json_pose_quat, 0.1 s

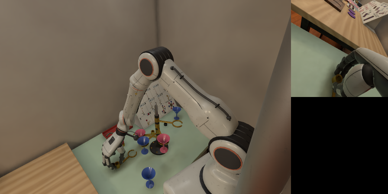R 539 263 28, 0 -6 -100, -2 100 -6, 21, tips 21 47 175, 33 89 177, 9 89 176, -14 58 91, -30 56 82. Base. Camera -106 367 790, 78 -41 -48, -51 -86 -9
{"arm": {"position": [0.539, 0.263, 0.028], "rotation": [0.001, -0.010, 1.000, -0.028], "gripper": 0.021, "thumb": [0.021, 0.047, 0.175], "index": [0.033, 0.089, 0.177], "middle": [0.009, 0.089, 0.176], "ring": [-0.014, 0.058, 0.091], "little": [-0.030, 0.056, 0.082]}, "base": [0.000, 0.000, 0.000]}

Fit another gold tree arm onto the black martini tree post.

{"arm": {"position": [0.539, 0.263, 0.030], "gripper": 0.004, "thumb": [0.022, 0.055, 0.172], "index": [0.032, 0.083, 0.175], "middle": [0.009, 0.086, 0.175], "ring": [-0.014, 0.058, 0.087], "little": [-0.029, 0.057, 0.078]}}
